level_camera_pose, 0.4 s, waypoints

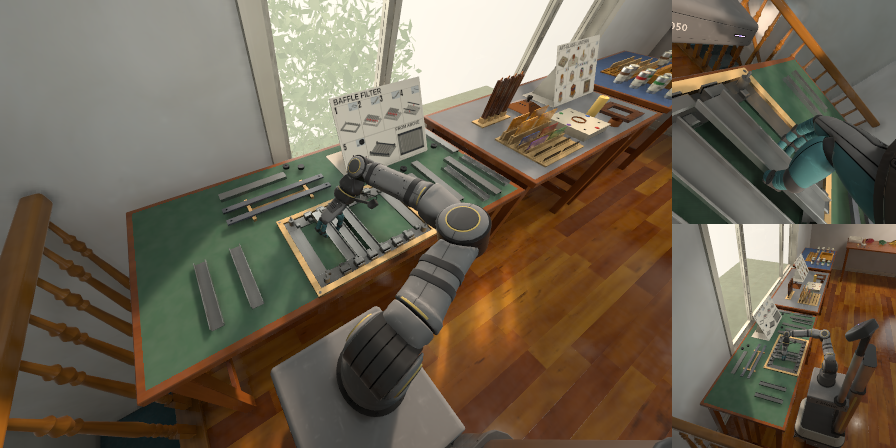R -15 608 490, 0 100 0, -86 0 -51, 30, tips 13 17 104, 18 59 105, 3 60 105. Base. Camera 652, 0 76 65, 100 0 0
R496652372500600500414500449030t500500500i500500500m500500500 B500500500

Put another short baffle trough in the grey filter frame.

R497656372500600501413501450015t501510498i500493498m500497499
